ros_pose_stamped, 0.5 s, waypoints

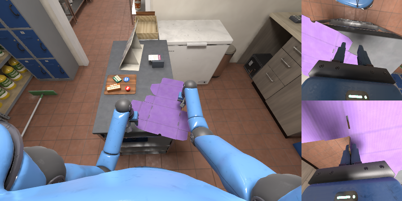R 611 -178 35, 3 -1 -100, 17 99 0, 7. L 404 148 99, 4 -9 -100, -6 99 -9, 38. Base. Camera 101 7 837, 55 6 -84, 10 -99 0
right_pose: {position: {x: 0.6114, y: -0.1780, z: 0.0350}, orientation: {x: 0.086, y: 0.996, z: -0.003, w: 0.014}}
right_gripper: {position: 0.0066}
left_pose: {position: {x: 0.4036, y: 0.1483, z: 0.0992}, orientation: {x: -0.029, y: 0.998, z: -0.043, w: 0.017}}
left_gripper: {position: 0.0378}
base: {forward: 0.0000, left: 0.0000, turn_left: 0.000}

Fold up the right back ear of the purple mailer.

right_pose: {position: {x: 0.6320, y: -0.1238, z: 0.0347}, orientation: {x: -0.018, y: 1.000, z: 0.000, w: 0.014}}
right_gripper: {position: 0.0376}
left_pose: {position: {x: 0.4035, y: 0.1484, z: 0.0991}, orientation: {x: -0.028, y: 0.999, z: -0.043, w: 0.017}}
base: {forward: 0.0001, left: 0.0001, turn_left: 0.000}
